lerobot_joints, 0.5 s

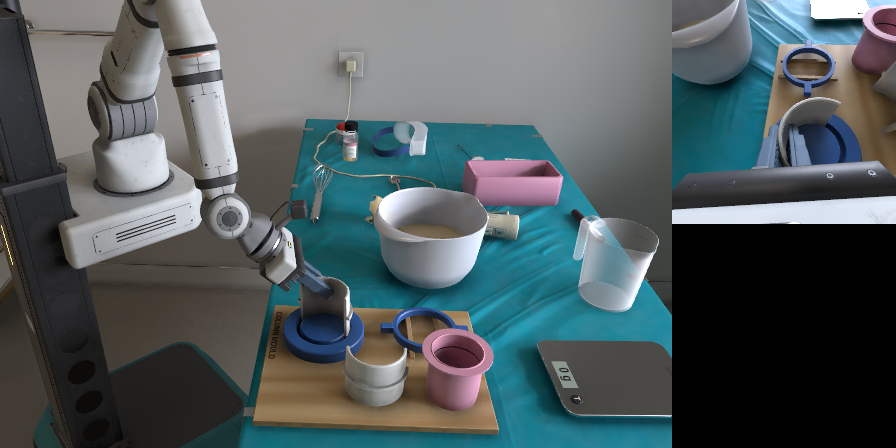R joints 93 39 126 106 40 19, 176 -499 85, 60 -39 -69, -54 -84 1, 12. Torso joints 490. Base. Camera -373 -1160 701, 57 66 -49, 76 -65 2
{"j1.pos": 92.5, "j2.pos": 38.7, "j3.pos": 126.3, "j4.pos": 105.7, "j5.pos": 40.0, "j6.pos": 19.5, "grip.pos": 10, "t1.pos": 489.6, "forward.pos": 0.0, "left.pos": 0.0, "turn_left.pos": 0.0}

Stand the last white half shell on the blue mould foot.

{"j1.pos": 92.5, "j2.pos": 38.6, "j3.pos": 126.4, "j4.pos": 105.6, "j5.pos": 40.0, "j6.pos": 19.6, "grip.pos": 25, "t1.pos": 489.6, "forward.pos": 0.0, "left.pos": 0.0, "turn_left.pos": 0.0}
